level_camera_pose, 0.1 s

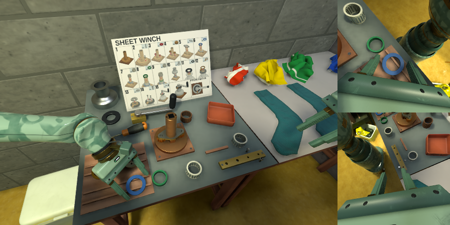R 367 341 251, -58 82 -5, -7 0 100, 41. L -99 489 183, 50 80 -33, -55 0 -83, 74. Base. Head 6 46. Camera 1296, 0 72 70, 100 0 0
R592585313442582495493500600041 L475622296550580467445500417074 B500500500 E500500

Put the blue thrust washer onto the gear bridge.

L475622296550580467445500417048 E501500
